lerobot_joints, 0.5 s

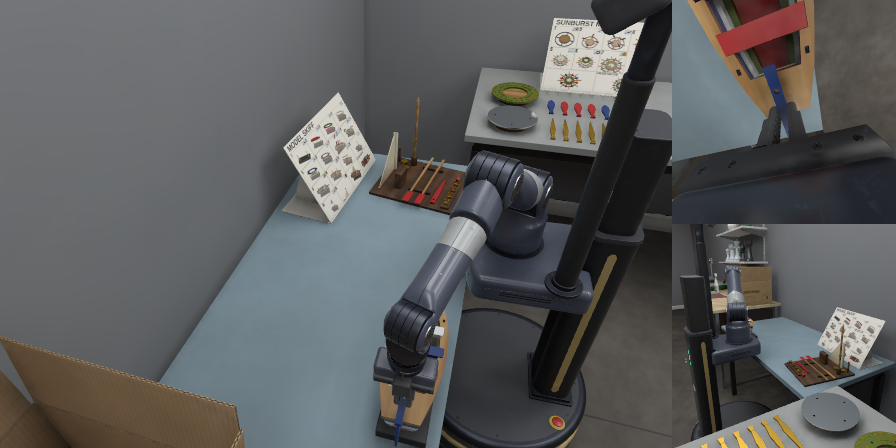R joints -70 60 43 0 77 -18, 277 584 910, 0 0 -100, -100 4 0, 13. Torso joints 478. Base. Camera 234 1110 1788, 23 -74 -64, -97 -26 -4
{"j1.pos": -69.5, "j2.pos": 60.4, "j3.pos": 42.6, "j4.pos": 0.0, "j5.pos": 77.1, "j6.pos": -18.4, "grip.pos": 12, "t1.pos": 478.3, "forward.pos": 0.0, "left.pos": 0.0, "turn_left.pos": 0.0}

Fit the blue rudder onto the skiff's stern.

{"j1.pos": -69.6, "j2.pos": 60.7, "j3.pos": 43.3, "j4.pos": 0.0, "j5.pos": 76.1, "j6.pos": -18.4, "grip.pos": 0, "t1.pos": 478.3, "forward.pos": 0.0, "left.pos": 0.0, "turn_left.pos": 0.0}
